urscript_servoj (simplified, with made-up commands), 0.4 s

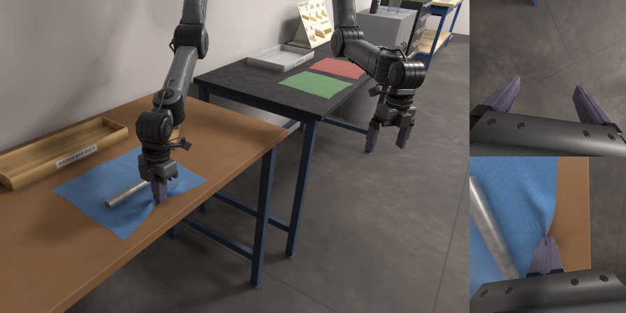R joints 32 11 21 42 11 -76 18, 552 -463 893, 0 0 -100, 79 61 0, 2. L joints 28 -3 -5 68 -1 -96 7, 586 184 999, 0 0 -100, 0 100 0, 94. Torso joints 641. Camera 1323 -497 1489, -81 25 -52, 27 96 4
right: servoj([0.5640, 0.1839, 0.3613, 0.7373, 0.1998, -1.3220, 0.3176])
right: rq_move(249)
left: servoj([0.4856, -0.0531, -0.0953, 1.1928, -0.0196, -1.6808, 0.1286])
left: rq_move(0)
set_torso([0.641])

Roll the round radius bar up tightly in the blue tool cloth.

right: servoj([0.5484, 0.1820, 0.3735, 0.7541, 0.1945, -1.3248, 0.3096])
right: rq_move(244)
left: servoj([0.4834, -0.0528, -0.0955, 1.1959, -0.0196, -1.6824, 0.1286])
